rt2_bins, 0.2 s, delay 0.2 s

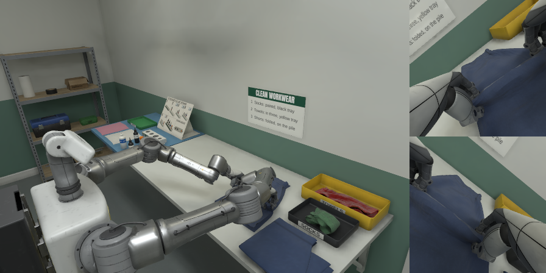R 838 -85 19, 5 0 -100, 100 0 5, 6, tips 18 44 132, 25 65 134, 7 67 135, -11 64 132. L 839 111 19, 5 0 -100, -100 0 -5, 8, tips 18 -43 132, 25 -67 134, 7 -68 134, -11 -66 132. Base. Camera -16 -791 851, 54 75 -38, 79 -61 -6

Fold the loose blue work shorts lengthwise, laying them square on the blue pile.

0 128 128 142 128 128 128 254 128 128 128 128 128 128 127 127 128 128 128 128 128 128 142 128 128 128 255 128 128 129 128 128 128 128 128 128 128 128 128 128 128 128
